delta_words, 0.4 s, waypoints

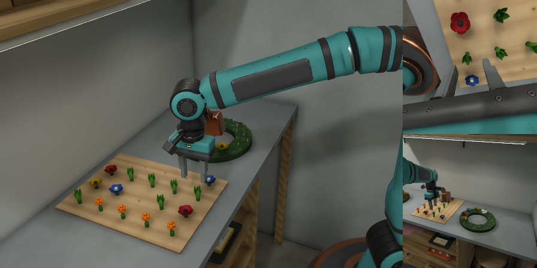R -43 597 803, 0 100 1, -92 0 39, 46. Camera 692, -2 51 86, 100 4 0

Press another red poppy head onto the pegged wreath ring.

R left 25 down 21 near 64 ccw 3
